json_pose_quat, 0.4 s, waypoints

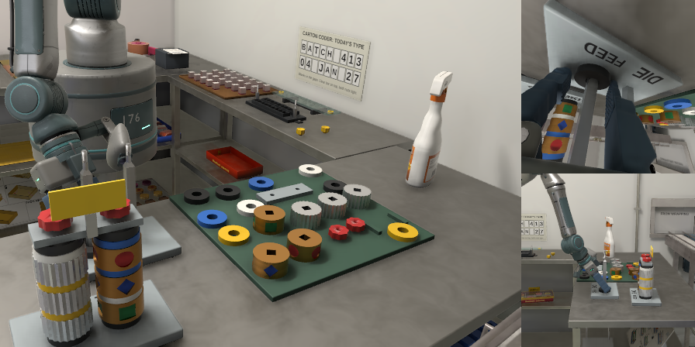R 509 -391 41, 60 1 -80, 11 99 9, 57. Camera 1083 -844 477, -48 78 -41, 83 55 7
{"arm": {"position": [0.509, -0.391, 0.041], "rotation": [0.313, 0.065, 0.947, 0.025], "gripper": 0.057}}

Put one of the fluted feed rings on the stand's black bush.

{"arm": {"position": [0.474, -0.361, 0.070], "rotation": [0.312, 0.057, 0.948, 0.027]}}
